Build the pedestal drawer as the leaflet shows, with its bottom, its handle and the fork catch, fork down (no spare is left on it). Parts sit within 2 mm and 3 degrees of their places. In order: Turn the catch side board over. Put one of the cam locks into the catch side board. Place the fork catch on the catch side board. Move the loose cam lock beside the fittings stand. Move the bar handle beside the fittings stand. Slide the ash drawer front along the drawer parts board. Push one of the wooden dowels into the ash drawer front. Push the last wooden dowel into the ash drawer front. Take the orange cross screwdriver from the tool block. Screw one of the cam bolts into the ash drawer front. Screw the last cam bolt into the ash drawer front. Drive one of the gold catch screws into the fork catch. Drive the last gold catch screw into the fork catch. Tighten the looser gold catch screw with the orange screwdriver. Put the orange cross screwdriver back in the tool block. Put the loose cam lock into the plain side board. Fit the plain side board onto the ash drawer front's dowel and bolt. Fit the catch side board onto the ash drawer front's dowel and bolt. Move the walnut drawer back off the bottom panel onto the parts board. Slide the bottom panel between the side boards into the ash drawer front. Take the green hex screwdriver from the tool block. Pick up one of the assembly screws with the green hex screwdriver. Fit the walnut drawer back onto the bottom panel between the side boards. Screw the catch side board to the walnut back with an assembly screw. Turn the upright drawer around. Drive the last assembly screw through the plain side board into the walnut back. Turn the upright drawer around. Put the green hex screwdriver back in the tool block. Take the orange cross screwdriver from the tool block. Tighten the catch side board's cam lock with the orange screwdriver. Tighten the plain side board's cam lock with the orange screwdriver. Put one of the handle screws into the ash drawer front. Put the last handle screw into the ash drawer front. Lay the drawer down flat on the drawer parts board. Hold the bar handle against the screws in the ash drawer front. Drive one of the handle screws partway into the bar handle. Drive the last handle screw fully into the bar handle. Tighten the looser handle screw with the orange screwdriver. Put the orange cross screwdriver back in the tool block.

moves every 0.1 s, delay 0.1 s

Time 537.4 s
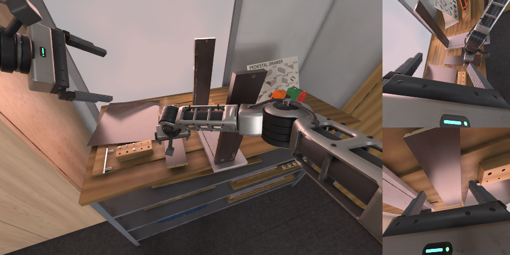C542 R482616360492590543402501480105e551549308 L448538338554554564516568429110e377535251

L486515505506498517500
L485516504505499517500
L486515504505500517500
L486516504505500518500
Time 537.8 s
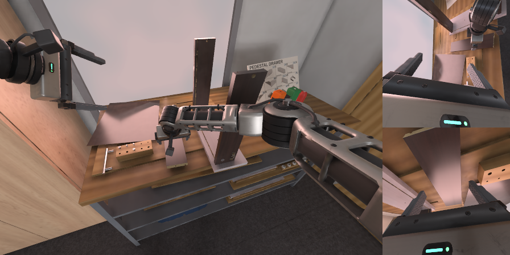C542 R482616360492590543402501480105e550549308 L443543340539560570501576435110e377535251

L487515504505499518500
L486515504505499517500
L486514504504500517500
L486514504504500518500
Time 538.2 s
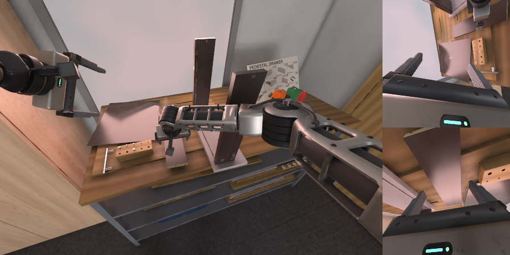C542 R482616360492590543402501480105e550549308 L437550342522562575480578441110e376536251

L487514504504501518500
L487515504503502517500
L487514504503502517500
L487514503502502518500
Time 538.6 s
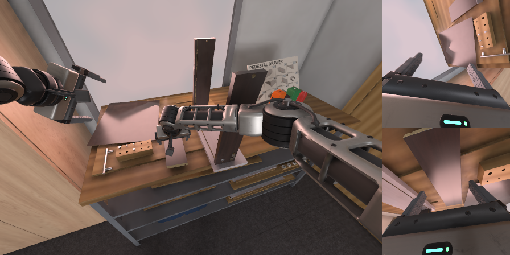C542 R482616360492590543402501480105e551549308 L430557344505562579456572446110e377538251

L487513503502502518500
L487513504502503518500
L487513504502503518500
L487513504502502518500
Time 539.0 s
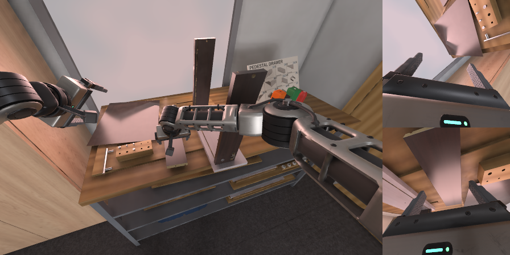C542 R482616360492590543402501480105e550549308 L425563345493559580438560450110e377539252

L488513503502503518500e500502500
L488513503502503517500
L488512503501504517500
L489513503500504517500
